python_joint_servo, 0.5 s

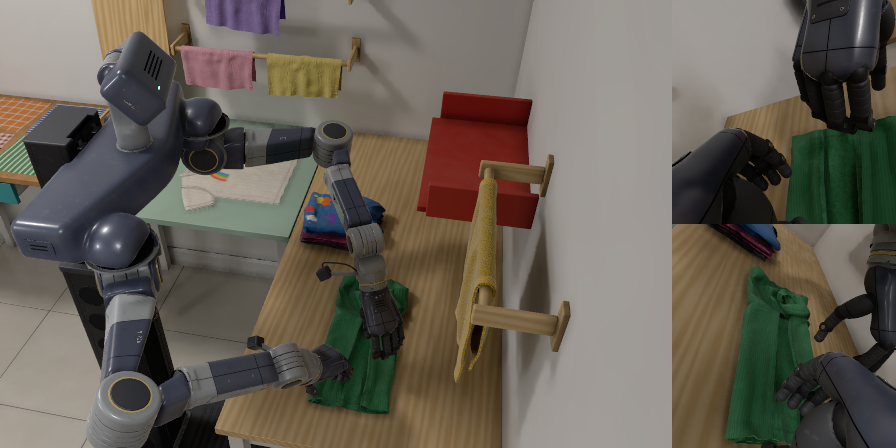R joints 64 89 -115 106 108 -31 -39, 424 -164 874, 2 5 -100, 43 90 6, 41, tips 15 19 125, 21 75 125, 4 75 125, -13 74 122, -28 77 109. L joints 15 85 -100 77 85 -46 2, 519 -60 894, -2 5 -100, -47 88 6, 40, tips 15 -19 124, 21 -74 125, 4 -75 126, -12 -75 121, -27 -77 109. Torso joints 567. Base. Camera 591 -945 1982, -13 75 -64, 99 17 0
right.servo_j([1.116, 1.561, -2.002, 1.851, 1.890, -0.536, -0.681])
right.gripper.move(0.041)
right.move_thumb(0.015, 0.019, 0.125)
right.move_index(0.021, 0.075, 0.125)
right.move_middle(0.004, 0.075, 0.125)
right.move_ring(-0.013, 0.074, 0.122)
right.move_little(-0.028, 0.077, 0.109)
left.servo_j([0.268, 1.476, -1.738, 1.352, 1.489, -0.796, 0.028])
left.gripper.move(0.040)
left.move_thumb(0.015, -0.019, 0.124)
left.move_index(0.021, -0.074, 0.125)
left.move_middle(0.004, -0.075, 0.126)
left.move_ring(-0.012, -0.075, 0.121)
left.move_little(-0.027, -0.077, 0.109)
torso.move(0.567)
base.move(0.000, 0.000, 0.000)

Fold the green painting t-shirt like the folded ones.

right.servo_j([1.099, 1.433, -1.910, 1.730, 2.014, -0.791, -1.055])
right.move_middle(0.004, 0.075, 0.126)
right.move_ring(-0.013, 0.075, 0.122)
left.servo_j([0.044, 1.388, -1.654, 1.047, 1.619, -0.837, -0.309])
left.gripper.move(0.041)
left.move_thumb(0.015, -0.018, 0.124)
left.move_index(0.021, -0.075, 0.125)
torso.move(0.568)
